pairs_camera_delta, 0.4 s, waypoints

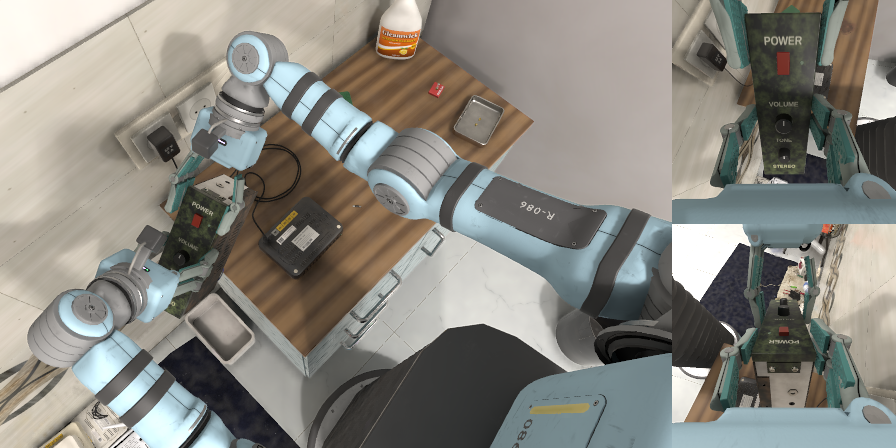R -195 -19 666, -42 81 41, -88 -48 4, 65. L -227 43 683, 18 -27 95, 88 48 -3, 65. Camera 952, 4 -39 -92

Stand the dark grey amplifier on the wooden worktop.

R: position x=+1 y=-1 z=-1 rotation rx=-0.3 ry=-0.2 rz=+0.0 grip=-10 | L: position x=+0 y=+1 z=-1 rotation rx=+0.4 ry=-0.1 rz=+0.2 grip=-9
